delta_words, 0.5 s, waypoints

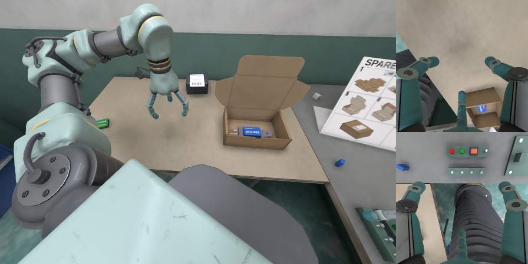R 444 333 31, 0 100 0, -56 0 -83, 142, tips 0 -82 146, 71 41 147, -71 41 147. L -104 342 376, 1 100 0, -12 0 99, 97, tips 0 57 147, 49 -28 147, -49 -28 146. Base. Head 34 52. Camera 482, 0 79 61, 100 0 0

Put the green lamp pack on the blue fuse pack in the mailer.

R right 0t500499501i499500500m500500500 L left 204 down 28 away 16 ccw 8 open 1t500500500i500500500m500500500 B500500500
